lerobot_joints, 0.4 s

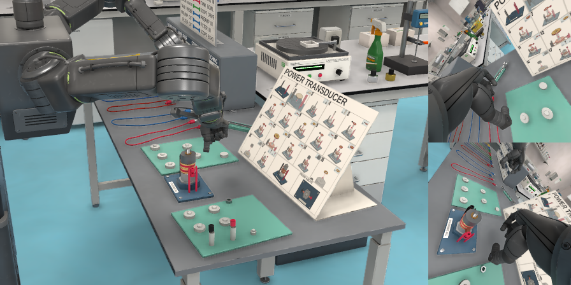R joints 112 47 -131 120 77 -25 21, 459 -102 148, 1 2 -100, 54 84 2, 18, tips 14 18 90, 14 61 91, 5 36 62, -8 34 55, -18 33 50. L joints 118 39 -130 117 60 -67 108, 523 178 183, 0 0 -100, -93 -36 0, 32, tips 12 -9 91, 13 -70 91, 6 -37 62, -8 -34 55, -18 -33 50. Torso joints 784. Base. Camera 9 -1325 753, 32 85 -41, 94 -35 2
{"right_j1.pos": 112.2, "right_j2.pos": 46.7, "right_j3.pos": -130.9, "right_j4.pos": 119.9, "right_j5.pos": 77.0, "right_j6.pos": -24.6, "right_j7.pos": 20.9, "right_grip.pos": 23, "right_thumb_x.pos": 13.7, "right_thumb_y.pos": 18.0, "right_thumb_z.pos": 90.3, "right_index_x.pos": 13.9, "right_index_y.pos": 61.3, "right_index_z.pos": 91.2, "right_middle_x.pos": 5.3, "right_middle_y.pos": 36.4, "right_middle_z.pos": 61.9, "right_ring_x.pos": -8.1, "right_ring_y.pos": 33.7, "right_ring_z.pos": 55.0, "right_little_x.pos": -18.0, "right_little_y.pos": 33.1, "right_little_z.pos": 49.6, "left_j1.pos": 117.6, "left_j2.pos": 38.9, "left_j3.pos": -130.0, "left_j4.pos": 117.4, "left_j5.pos": 60.0, "left_j6.pos": -67.4, "left_j7.pos": 107.8, "left_grip.pos": 39, "left_thumb_x.pos": 12.5, "left_thumb_y.pos": -8.9, "left_thumb_z.pos": 90.9, "left_index_x.pos": 12.7, "left_index_y.pos": -69.7, "left_index_z.pos": 91.5, "left_middle_x.pos": 5.6, "left_middle_y.pos": -36.8, "left_middle_z.pos": 61.8, "left_ring_x.pos": -8.4, "left_ring_y.pos": -34.0, "left_ring_z.pos": 55.4, "left_little_x.pos": -17.7, "left_little_y.pos": -33.3, "left_little_z.pos": 49.7, "t1.pos": 783.6, "forward.pos": 0.0, "left.pos": 0.0, "turn_left.pos": 0.0}

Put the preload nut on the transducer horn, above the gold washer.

{"right_j1.pos": 87.8, "right_j2.pos": 47.3, "right_j3.pos": -111.4, "right_j4.pos": 95.1, "right_j5.pos": 122.0, "right_j6.pos": -43.4, "right_j7.pos": -63.7, "right_grip.pos": 22, "right_thumb_x.pos": 13.7, "right_thumb_y.pos": 17.3, "right_thumb_z.pos": 90.8, "right_index_x.pos": 13.9, "right_index_y.pos": 60.9, "right_index_z.pos": 91.2, "right_middle_x.pos": 5.4, "right_middle_y.pos": 36.4, "right_middle_z.pos": 61.4, "right_ring_x.pos": -8.1, "right_ring_y.pos": 33.5, "right_ring_z.pos": 54.6, "right_little_x.pos": -17.9, "right_little_y.pos": 33.1, "right_little_z.pos": 49.6, "left_j1.pos": 117.6, "left_j2.pos": 38.9, "left_j3.pos": -130.0, "left_j4.pos": 117.3, "left_j5.pos": 60.0, "left_j6.pos": -67.3, "left_j7.pos": 107.8, "left_grip.pos": 40, "left_thumb_x.pos": 12.4, "left_thumb_y.pos": -8.9, "left_thumb_z.pos": 90.9, "left_index_x.pos": 12.6, "left_index_y.pos": -69.8, "left_index_z.pos": 91.5, "left_middle_x.pos": 5.6, "left_middle_y.pos": -36.9, "left_middle_z.pos": 61.9, "left_ring_x.pos": -8.4, "left_ring_y.pos": -34.0, "left_ring_z.pos": 55.1, "left_little_x.pos": -17.9, "left_little_y.pos": -33.3, "left_little_z.pos": 49.5, "t1.pos": 783.9, "forward.pos": 0.0, "left.pos": 0.0, "turn_left.pos": 0.0}
